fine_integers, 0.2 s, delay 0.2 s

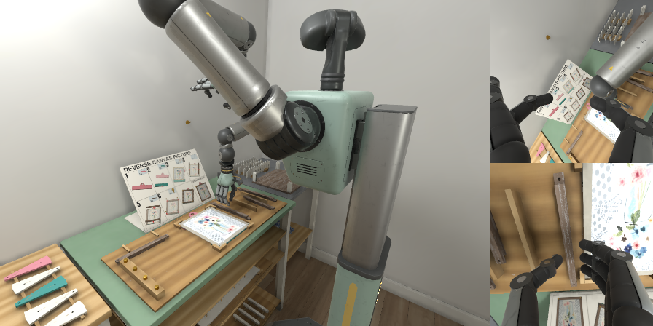R 503 -49 78, -2 -1 -100, -1 100 -1, 26, tips 0 -23 144, 23 21 146, 0 21 147, -23 22 147. L 499 14 547, 68 -35 -65, -73 -45 -52, 53, tips 0 36 132, 23 -103 129, 0 -34 134, -23 -102 129. Base. Camera -177 715 611, 57 -76 -32, -79 -61 2
50253,-4890,7765,99,-31253,101,2638,0,-2297,14443,2303,2105,14643,0,2112,14652,-2303,2154,14662,49869,1381,54662,-22559,15796,-12599,5300,0,3620,13209,2303,-10280,12877,0,-3450,13424,-2303,-10220,12934,0,0,0

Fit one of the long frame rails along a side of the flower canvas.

50166,-4952,7047,108,-31277,73,2660,0,-2334,14460,2303,2204,14668,0,2104,14662,-2303,2134,14671,49816,1341,54677,-22554,15802,-12589,5334,0,3634,13201,2303,-10228,12955,0,-3486,13443,-2303,-10213,12941,-7,5,4
